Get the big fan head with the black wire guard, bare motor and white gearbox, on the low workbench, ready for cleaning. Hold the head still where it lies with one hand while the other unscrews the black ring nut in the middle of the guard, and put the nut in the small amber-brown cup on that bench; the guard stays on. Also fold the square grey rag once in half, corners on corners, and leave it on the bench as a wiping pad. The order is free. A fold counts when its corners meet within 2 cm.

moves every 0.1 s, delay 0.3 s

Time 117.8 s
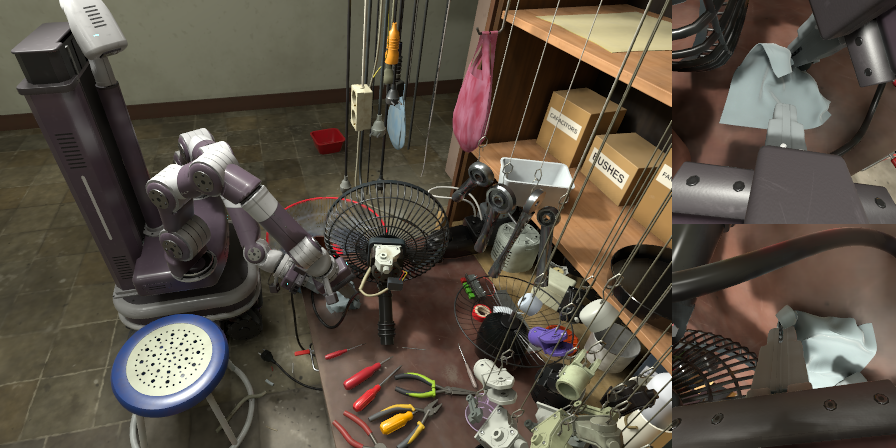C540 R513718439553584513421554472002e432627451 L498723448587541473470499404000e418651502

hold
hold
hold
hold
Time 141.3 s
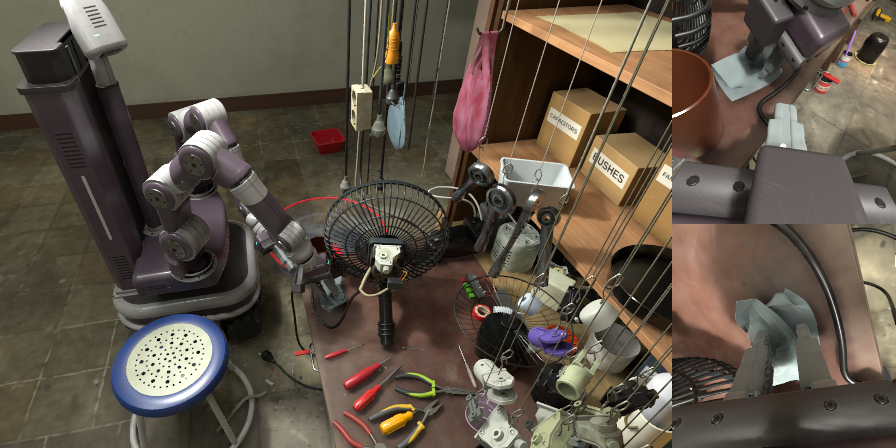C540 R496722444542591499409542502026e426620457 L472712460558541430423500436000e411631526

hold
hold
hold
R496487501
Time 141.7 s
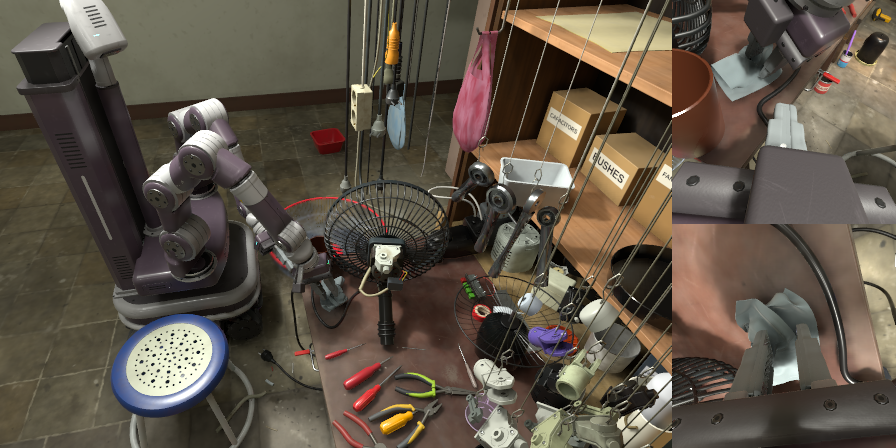C540 R496722444542591499409542502026e426620457 L472712460558541430423500436000e411631526

R492476502500500500524
R487474506500502500500
R485479510500503500500e481484508 Le500500501
R490488508500503500500
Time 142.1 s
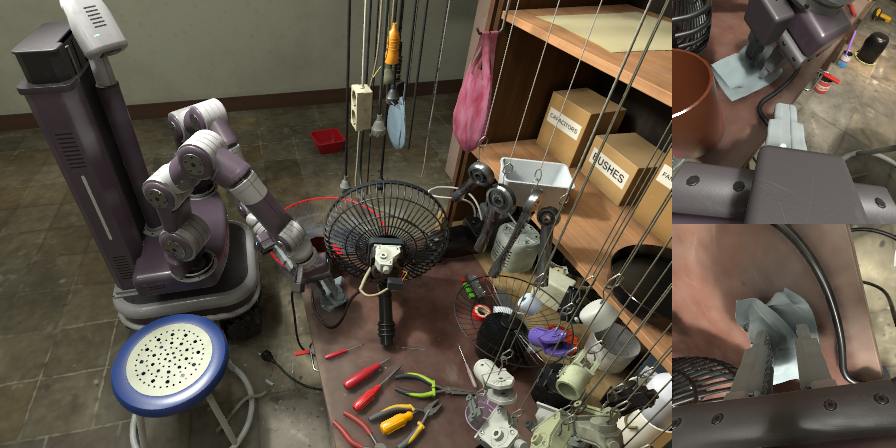C540 R495719444542591499409542502027e422617458 L472712460558541430423500436000e411631526

hold
R499500501
hold
hold
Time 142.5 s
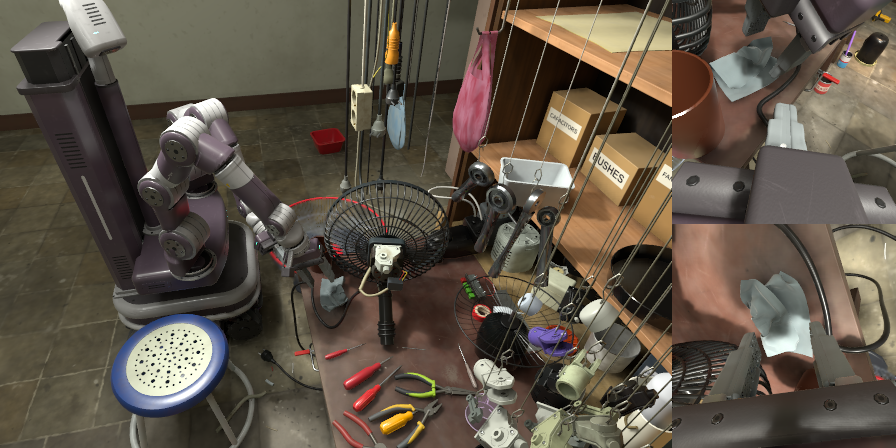C540 R491712447542590498410543505050e417613460 L472712460558541430423500436000e411631526

hold
hold
hold
hold
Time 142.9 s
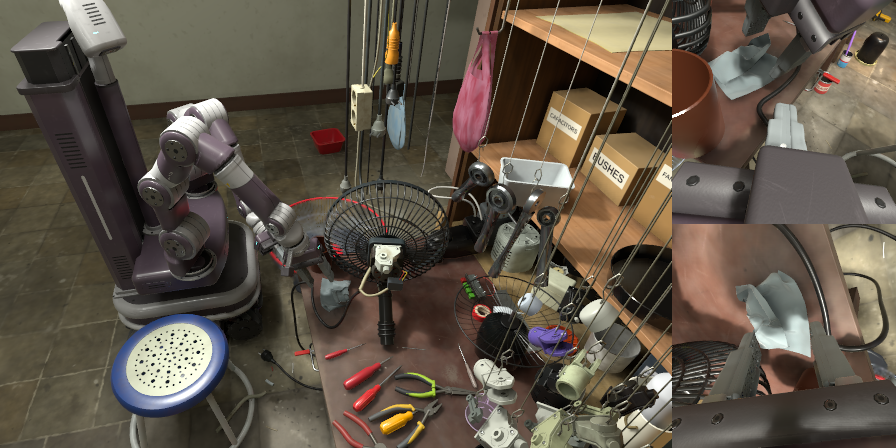C540 R491712447542591498410542506050e417613460 L472712460558541430423500436000e411631526

hold
hold
hold
hold
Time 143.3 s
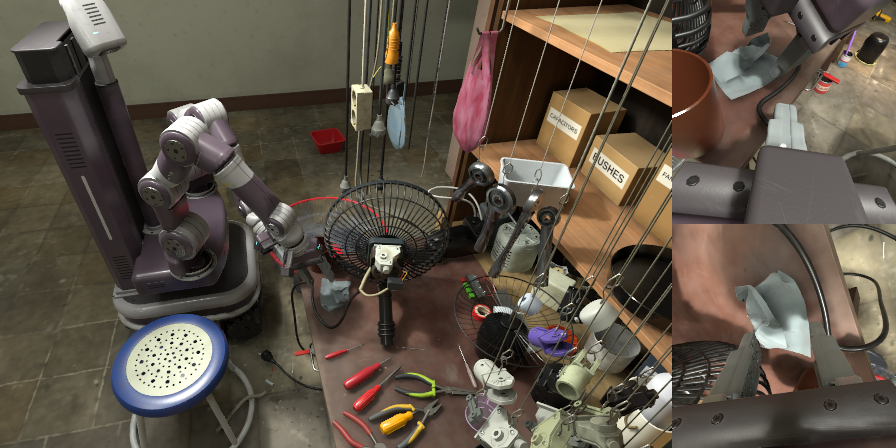C540 R491712447542591498410542506050e417613460 L472712460558541430423500436000e411631526

hold
hold
hold
hold
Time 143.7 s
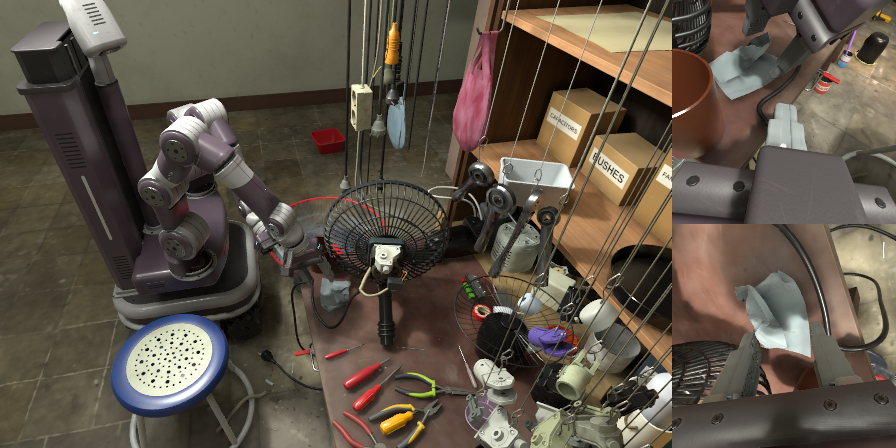C540 R491712447542591498410542506050e417613460 L472712460558541430423500436000e411631526

hold
hold
hold
hold
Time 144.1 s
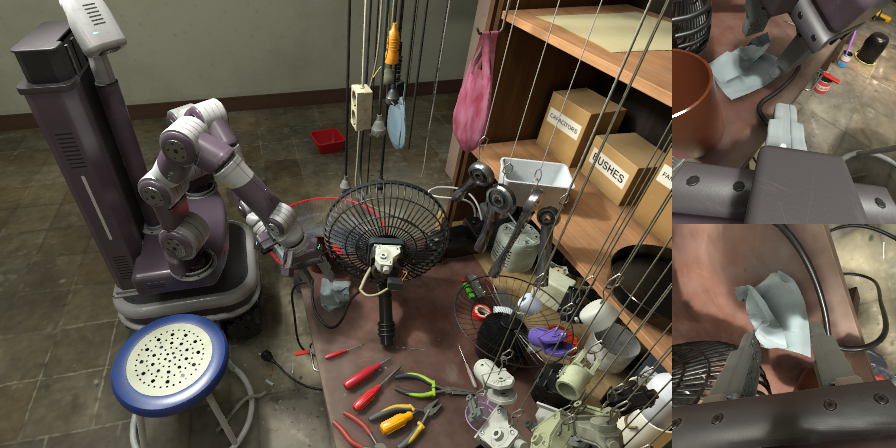C540 R491712447542591498410542506050e417613460 L472712460558541430423500436000e411631526

hold
hold
hold
hold
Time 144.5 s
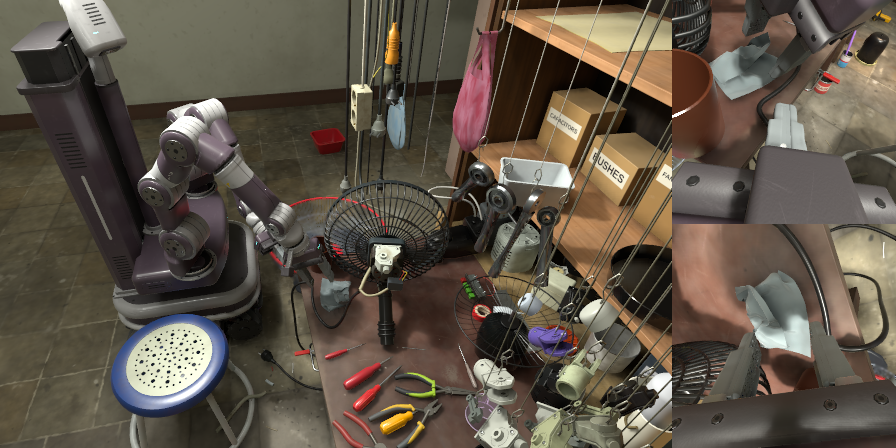C540 R491712447542591498410542506050e417613460 L472712460558541430423500436000e411631526

hold
hold
hold
hold
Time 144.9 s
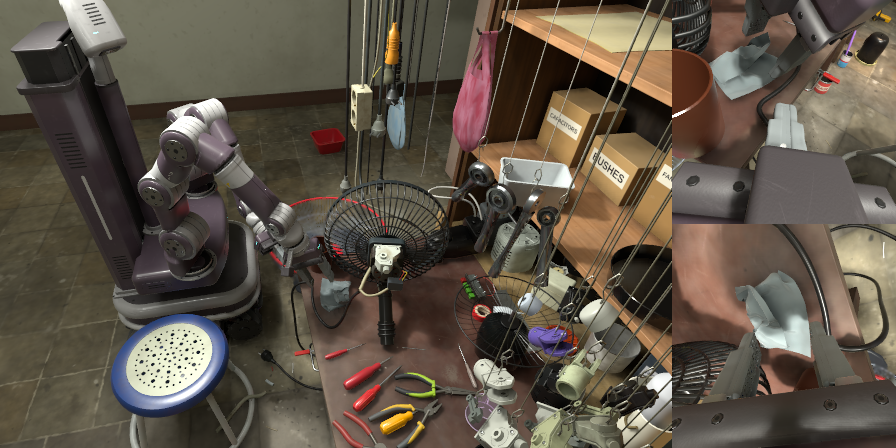C540 R491712447542591498410542506050e417613460 L472712460558541430423500436000e411631526

hold
hold
hold
hold
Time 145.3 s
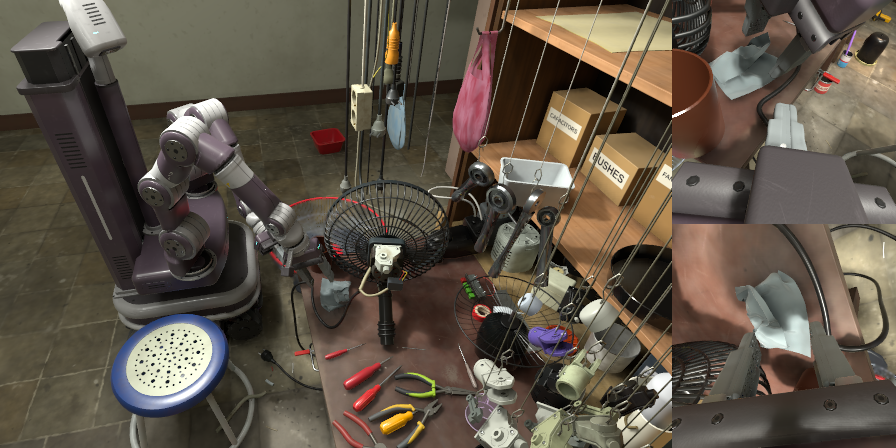C540 R491712447542591498410542506050e417613460 L472712460558541430423500436000e411631526

hold
hold
hold
hold
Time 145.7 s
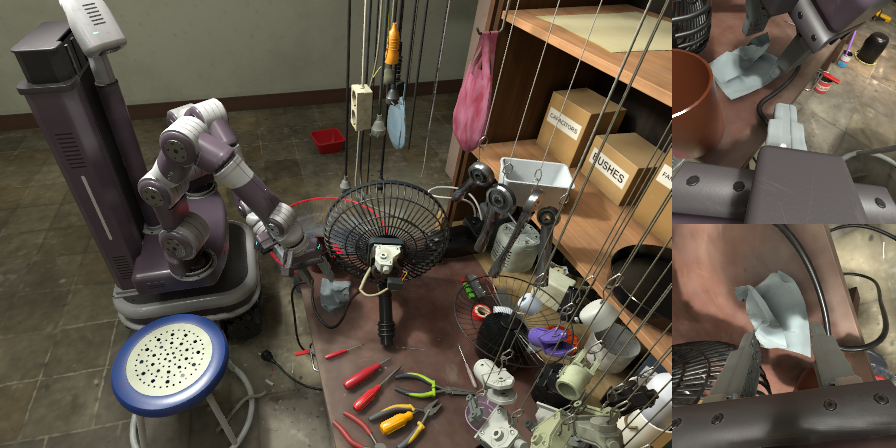C540 R491712447542591498410542506050e417613460 L472712460558541430423500436000e411631526

hold
hold
hold
hold
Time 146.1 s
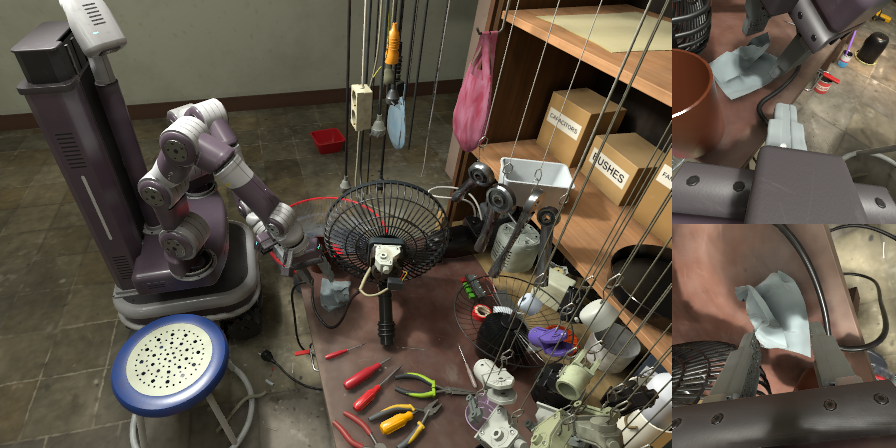C540 R491712447542591498410542506050e417613460 L472712460558541430423500436000e411631526

hold
hold
hold
hold
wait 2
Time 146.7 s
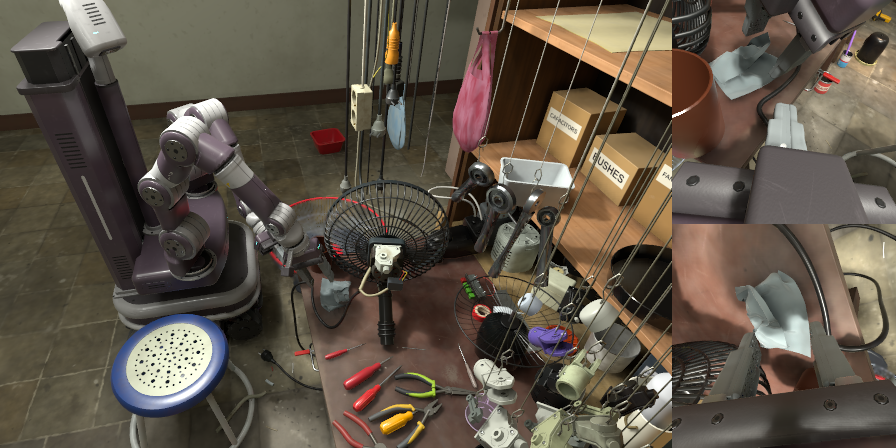C540 R491712447542591498410542506050e417613460 L472712460558541430423500436000e411631526

hold
hold
hold
hold
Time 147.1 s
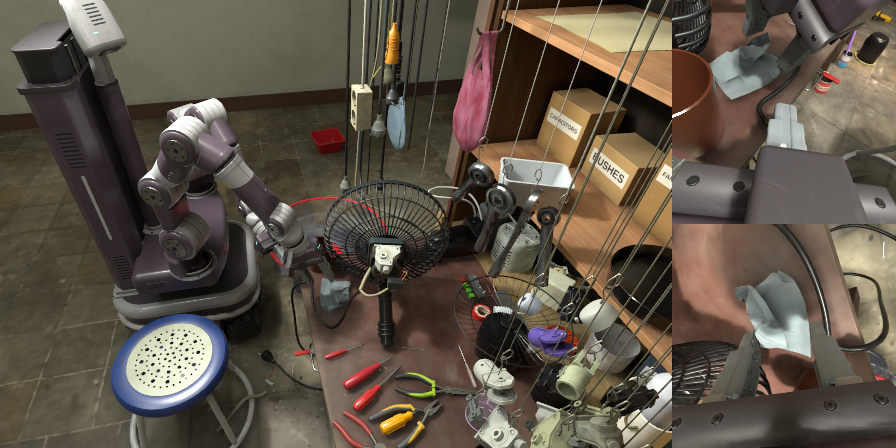C540 R491712447542591498410542506050e417613460 L472712460558541430423500436000e411631526

hold
hold
hold
hold
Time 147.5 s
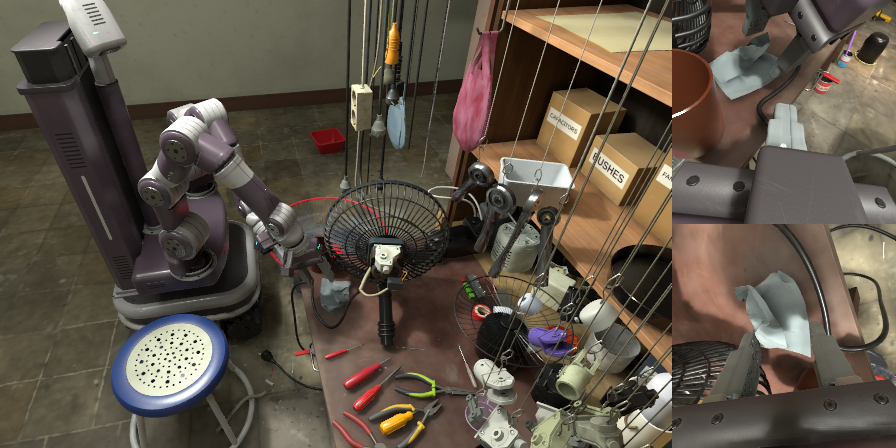C540 R491712447542591498410542506050e417613460 L472712460558541430423500436000e411631526

hold
hold
hold
hold
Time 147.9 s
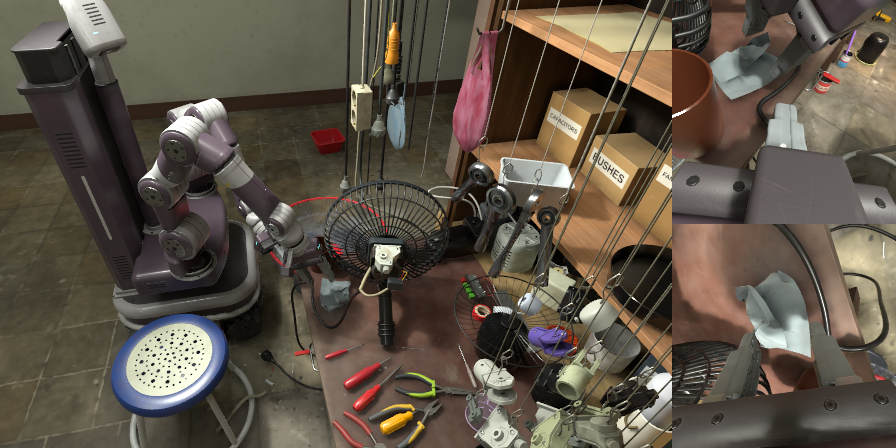C540 R491712447542591498410542506050e417613460 L472712460558541430423500436000e411631526

hold
hold
hold
hold
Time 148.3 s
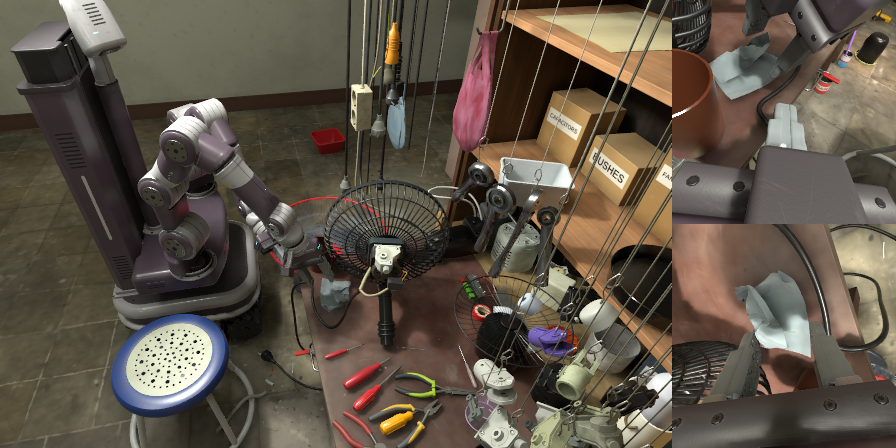C540 R491712447542591498410542506050e417613460 L472712460558541430423500436000e411631526

hold
hold
hold
hold
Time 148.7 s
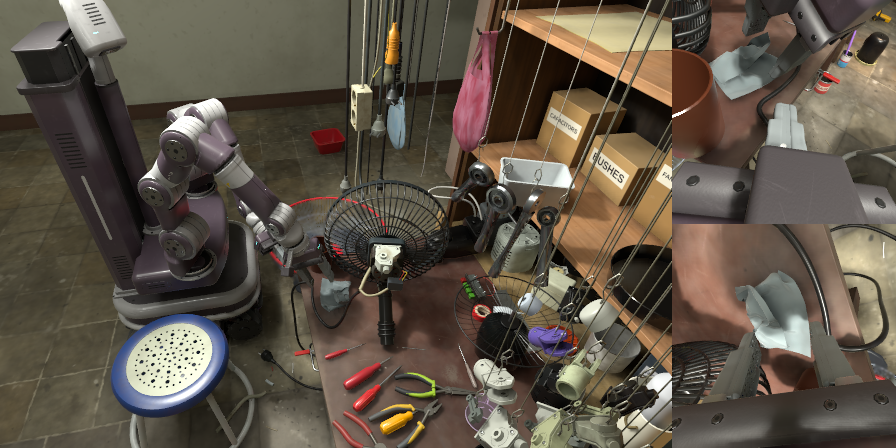C540 R491712447542591498410542506050e417613460 L472712460558541430423500436000e411631526

hold
hold
hold
hold
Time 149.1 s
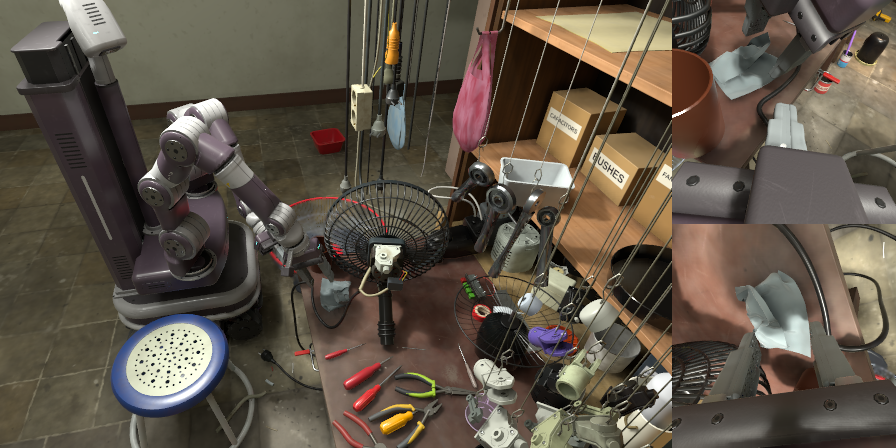C540 R491712447542591498410542506050e417613460 L472712460558541430423500436000e411631526

hold
hold
hold
hold
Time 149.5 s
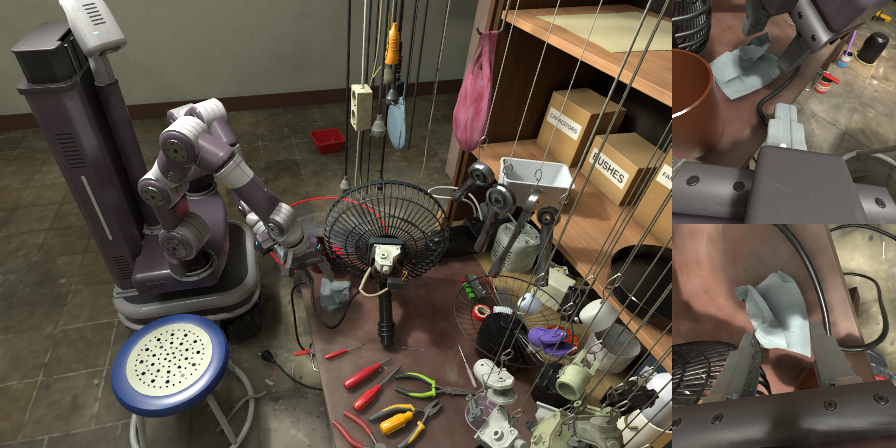C540 R491712447542591498410542506050e417613460 L472712460558541430423500436000e411631526

hold
hold
hold
hold
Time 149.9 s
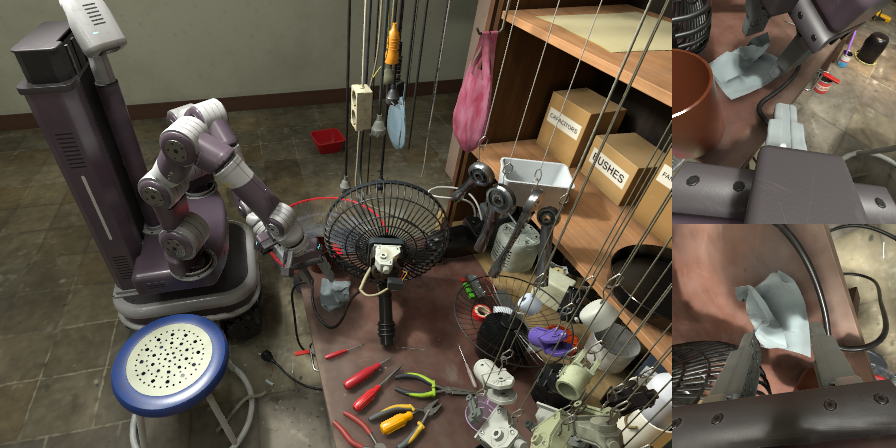C540 R491712447542591498410542506050e417613460 L472712460558541430423500436000e411631526

hold
hold
hold
hold
hold
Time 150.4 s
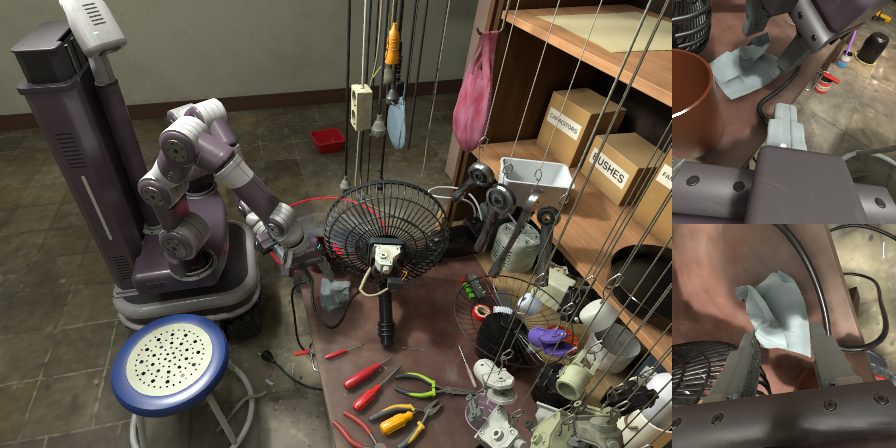C540 R491712447542591498410542506050e417613460 L472712460558541430423500436000e411631526

hold
hold
hold
hold
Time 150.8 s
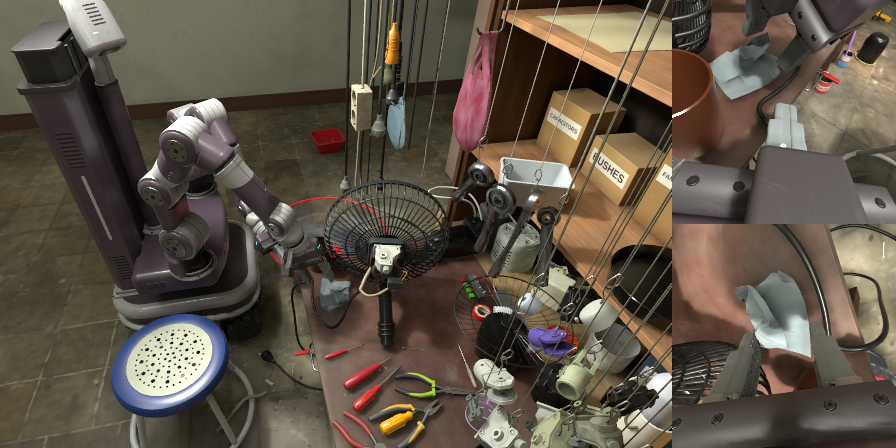C540 R491712447542591498410542506050e417613460 L472712460558541430423500436000e411631526

hold
hold
hold
hold
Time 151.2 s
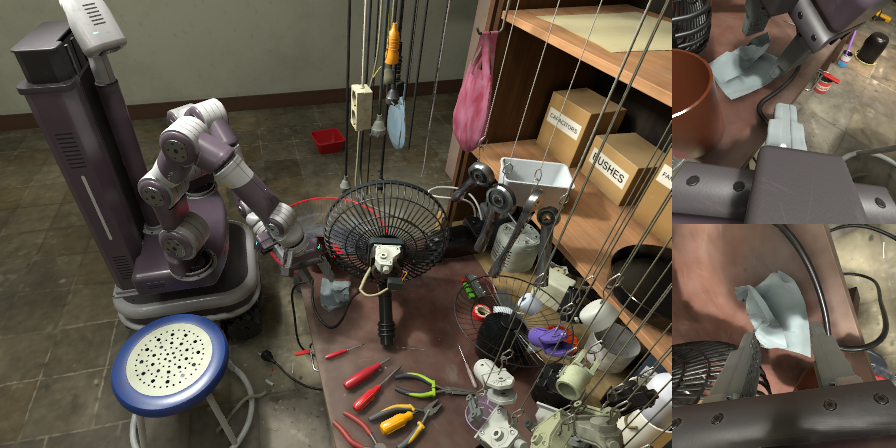C540 R491712447542591498410542506050e417613460 L472712460558541430423500436000e411631526

hold
hold
hold
hold
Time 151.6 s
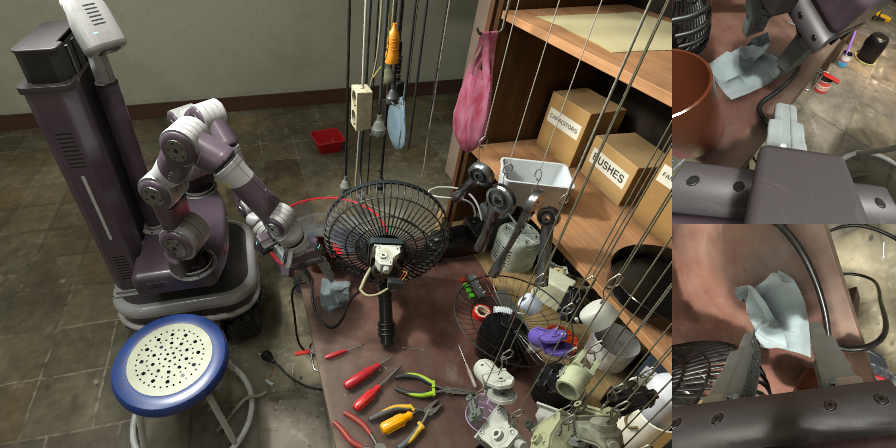C540 R491712447542591498410542506050e417613460 L472712460558541430423500436000e411631526

hold
R505501498500492499486
R510502495500485497500 L501500500499499500500
R512502493500483495500 L506501496499493500500
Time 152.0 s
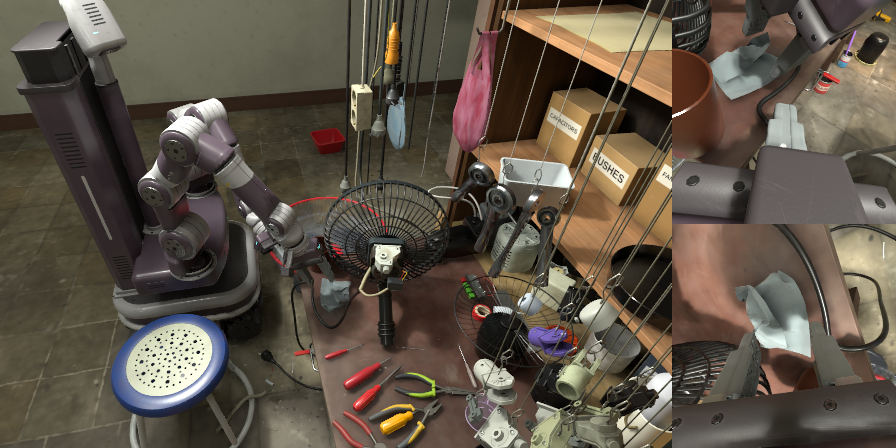C540 R491712447542591498410542506050e417613460 L472712460558541430423500436000e411631526

R513502494501483495500 L512502493500486499500
R514507496501484495500 L514503491500482499500
R515513498500487496500 L514504492500482499500
R513514501 L515503492499482499500
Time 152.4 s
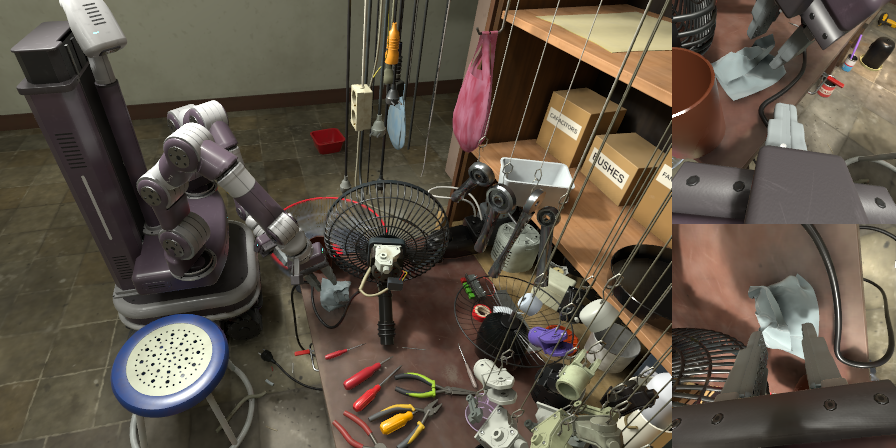C540 R496713444546588509413547485036e420617457 L474713458565540436430500429000e411632523

R511514503500497499500 L516504493499482499500
R508512503 L516506494500482500500
R506510503 L517507495500482500500
R503505502 L518508496500482500500
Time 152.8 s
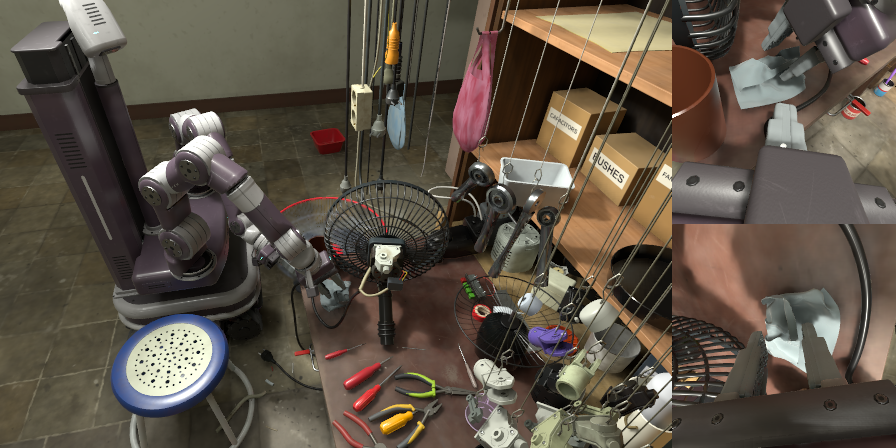C540 R501719444547587515417550475036e426623454 L481715455580539454451499413000e410637514

R501502501 L518509497500484500500
L515509498500488499500
L512508499500493499500
L507508499500497500500
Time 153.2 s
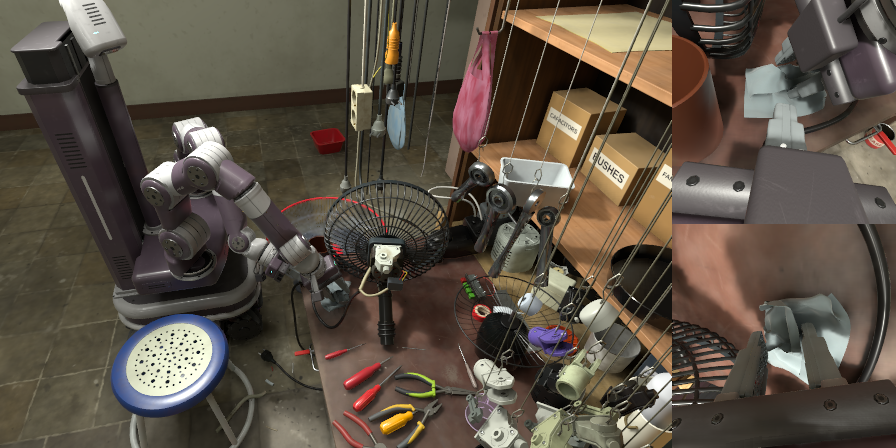C540 R503723445548587515417550475036e429625454 L489719453589540476474499403000e412644505

L503507500500499500500
L500504500
hold
hold
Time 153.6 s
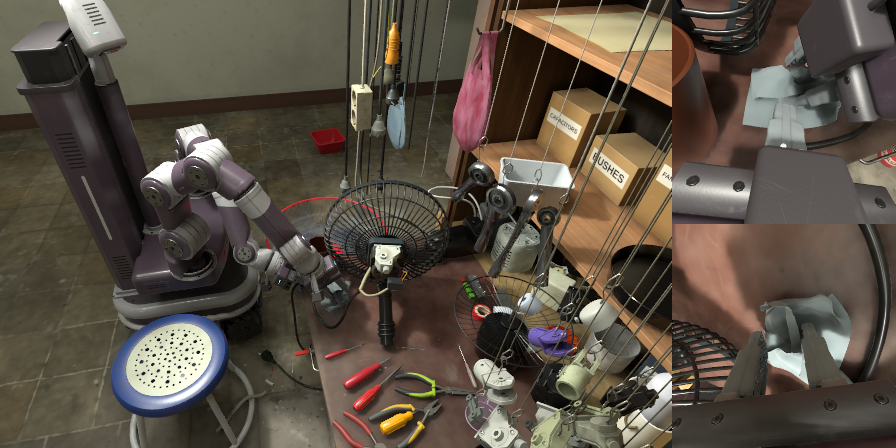C540 R503723445548587515417550475036e429625454 L493723453590539482480500402000e414649502

hold
hold
hold
hold
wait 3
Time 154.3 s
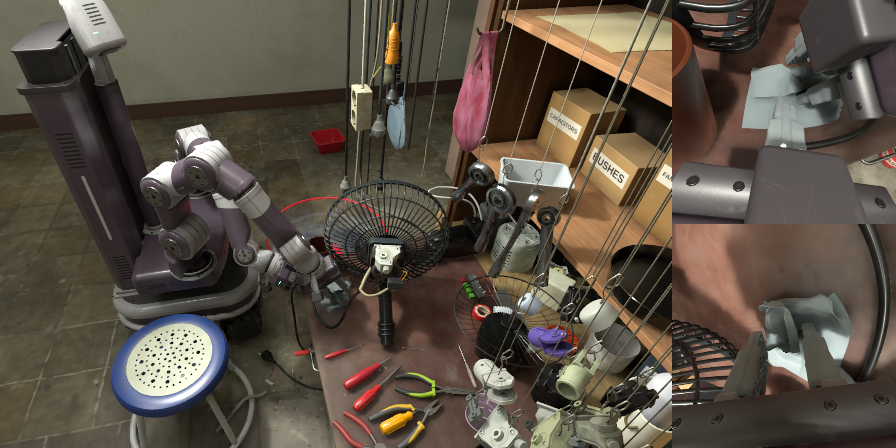C540 R503723445548587515417550475036e429625454 L493723453590539482480500402000e414649501

hold
hold
hold
hold
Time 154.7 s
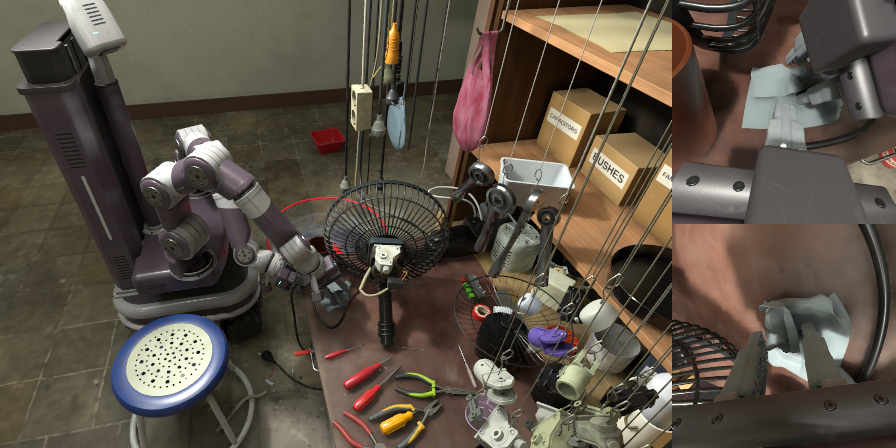C540 R503723445548587515417550475036e429625454 L493723453590539482480500402000e414649501

hold
hold
hold
hold
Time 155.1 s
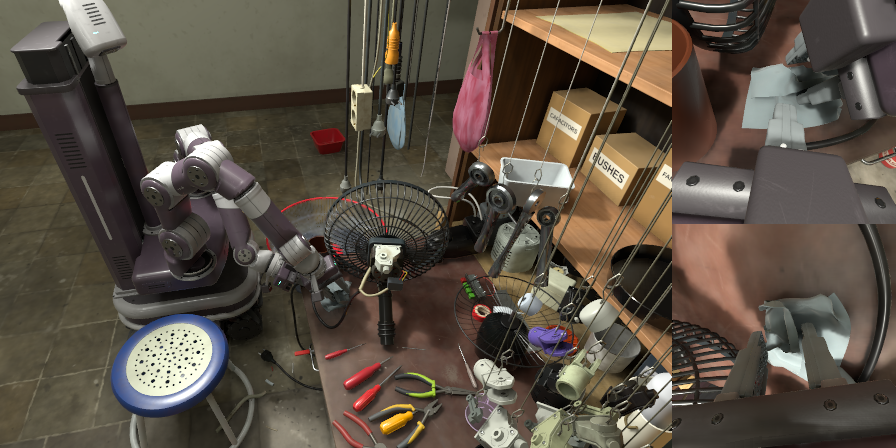C540 R503723445548587515417550475036e429625454 L493723453590539482480500402000e414649501

hold
hold
R500499500499500500490
hold
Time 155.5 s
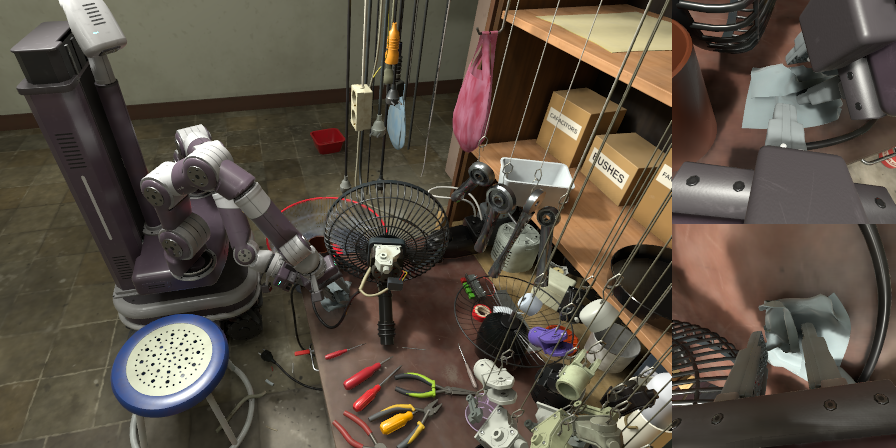C540 R503723445548587515417550475036e429625454 L493723453590539482480500402000e414649501

hold
hold
R499499500500500500490
hold
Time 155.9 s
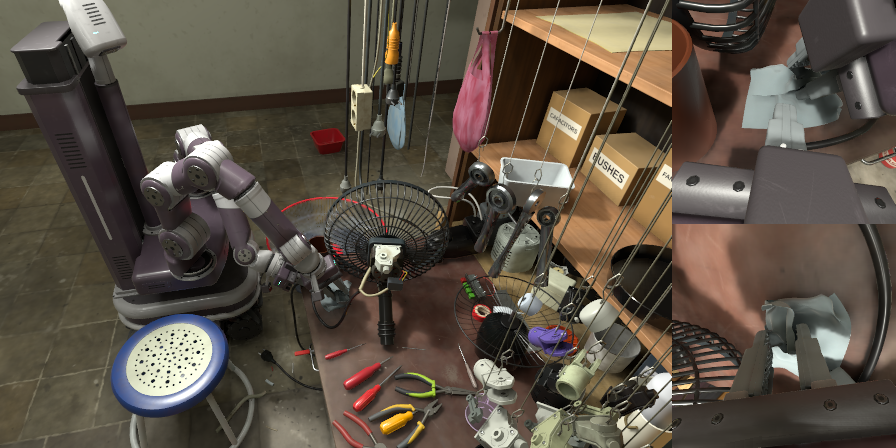C540 R503723445548587514417550475026e429625454 L493723453590539482480500402000e414649501

hold
R499499500500500500495
hold
hold
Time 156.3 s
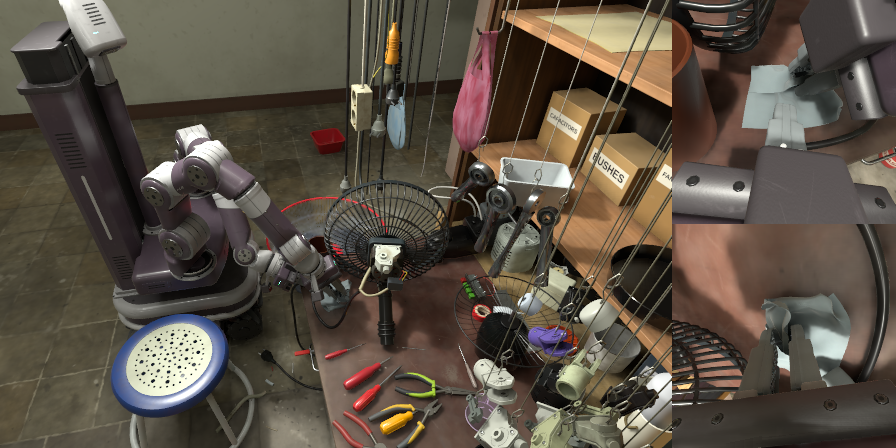C540 R503723445548587514417550475016e429625454 L493723453590539482480500402000e414649501

R499499500500500500494
R499499500500500500494
hold
hold
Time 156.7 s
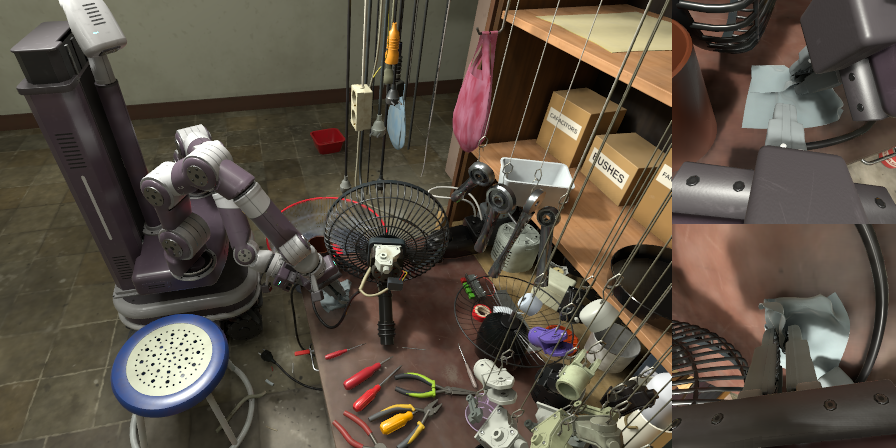C540 R503723445548587515417550475002e429625454 L493723453590539482480500402000e414649501

hold
hold
hold
hold
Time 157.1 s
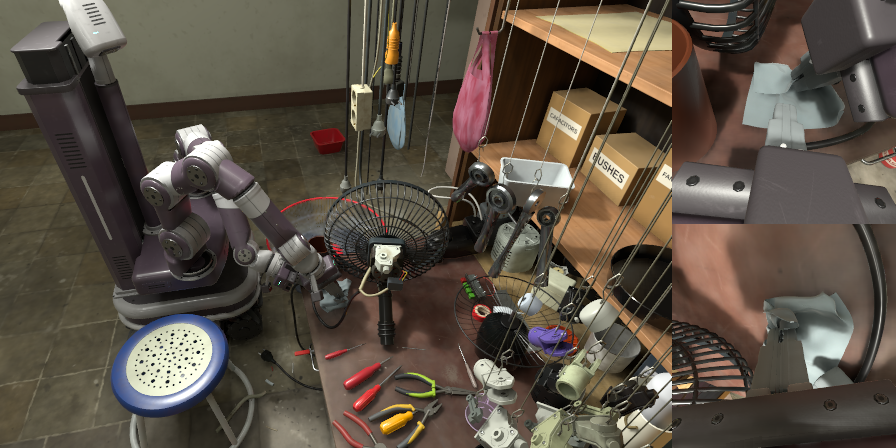C540 R503723445547587515417550475002e429625454 L493723453590539482480500402000e414649501

hold
hold
hold
hold
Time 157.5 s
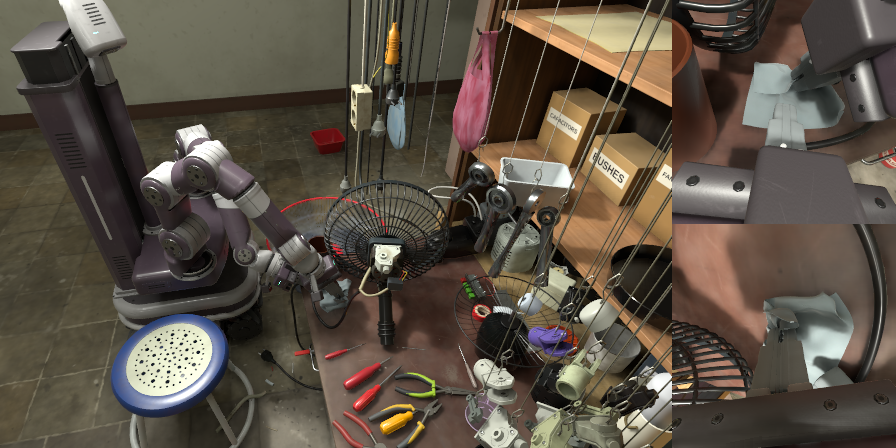C540 R503723445547587515417550475002e429625454 L493723453590539482480500402000e414649501

hold
hold
hold
hold
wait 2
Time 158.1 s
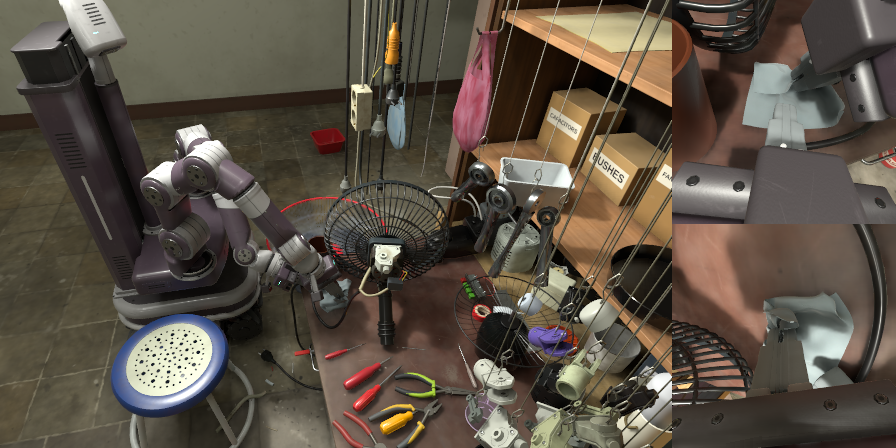C540 R503723445547587515417550475002e429625454 L493723453590539482480500402000e414649501

hold
hold
hold
hold
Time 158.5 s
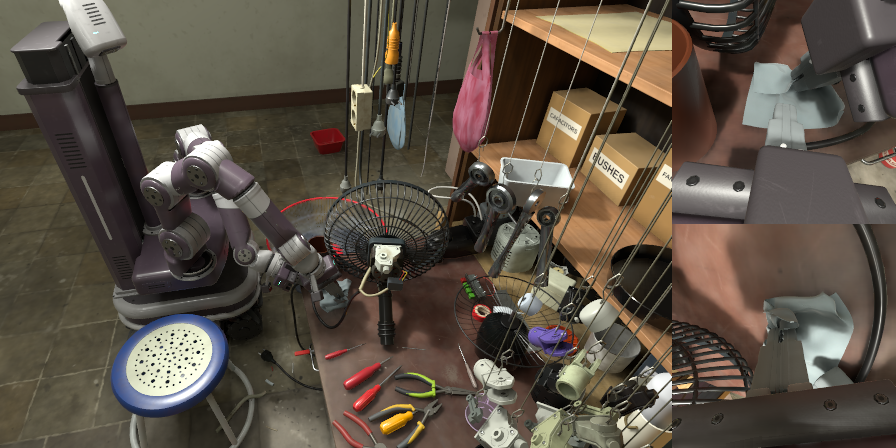C540 R503723445547587515417550475002e429625454 L493723453590539482480500402000e414649501

hold
hold
hold
hold
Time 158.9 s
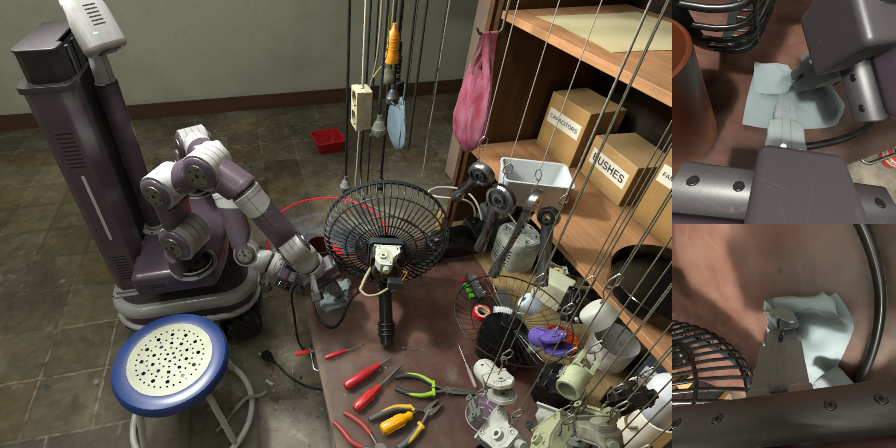C540 R503723445547587515417550475002e429625454 L493723453590539482480500402000e414649501

hold
hold
hold
hold
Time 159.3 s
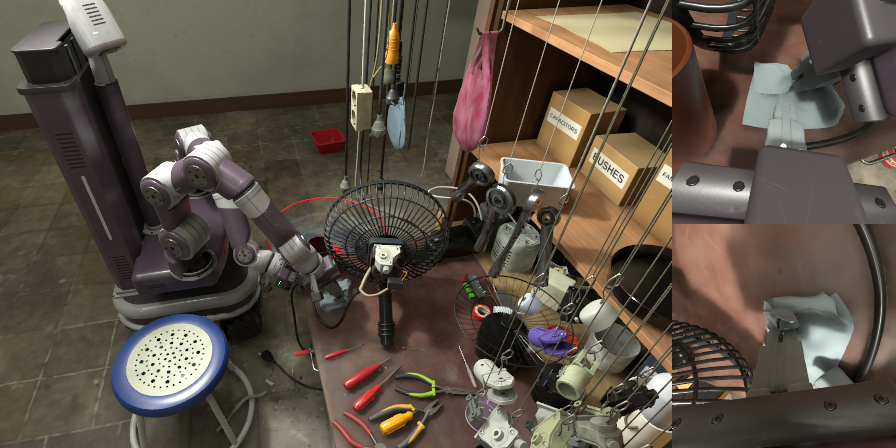C540 R503723445547587515417550475002e429625454 L493723453590539482480500402000e414649501

hold
hold
hold
hold
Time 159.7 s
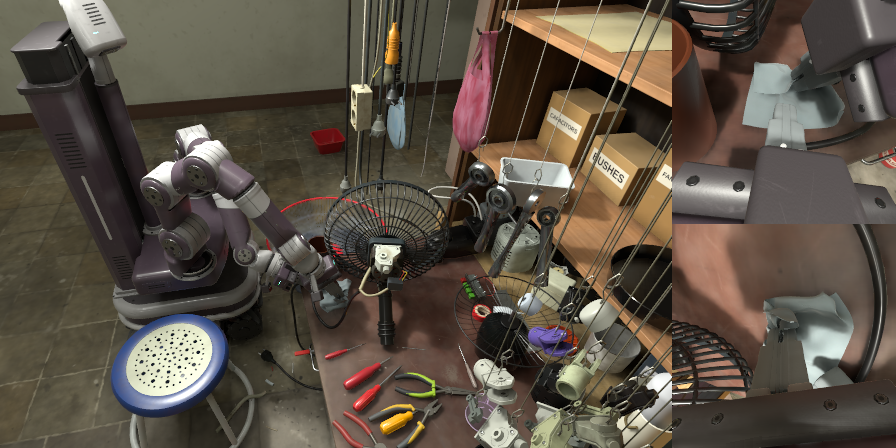C540 R503723445547587515417550475002e429625454 L493723453590539482480500402000e414649501

hold
hold
hold
hold
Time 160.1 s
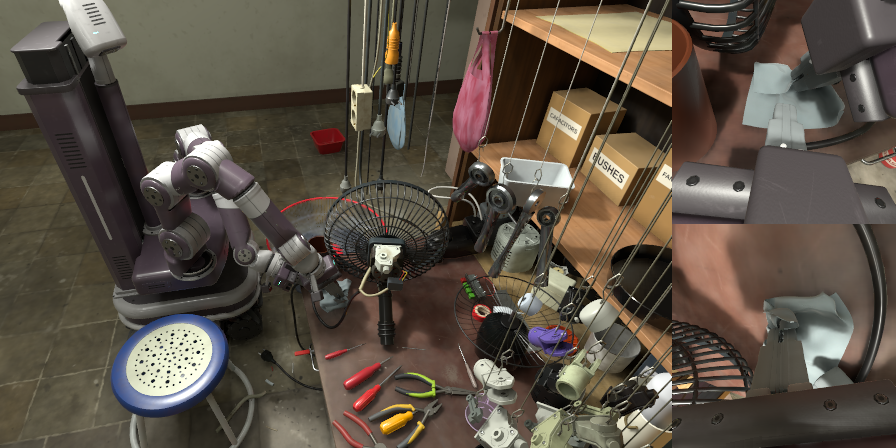C540 R503723445547587515417550475002e429625454 L493723453590539482480500402000e414649501

hold
hold
hold
hold
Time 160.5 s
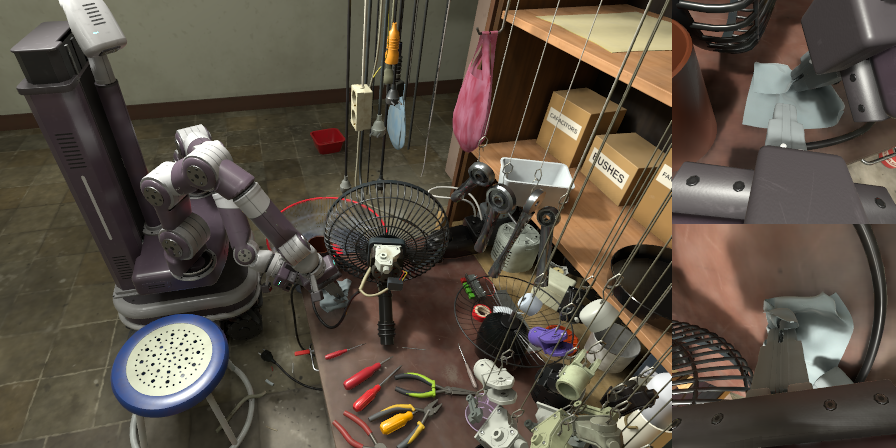C540 R503723445547587515417550475002e429625454 L493723453590539482480500402000e414649501

hold
hold
hold
hold
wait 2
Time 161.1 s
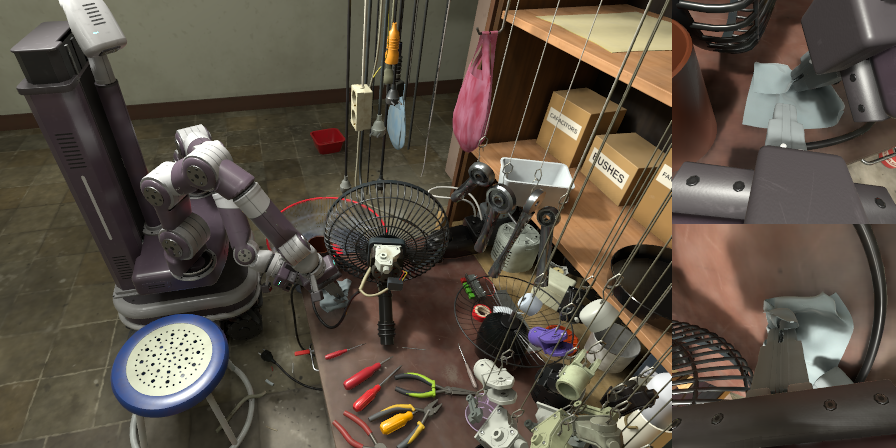C540 R503723445547587515417550475002e429625454 L493723453590539482480500402000e414649501

hold
hold
hold
hold
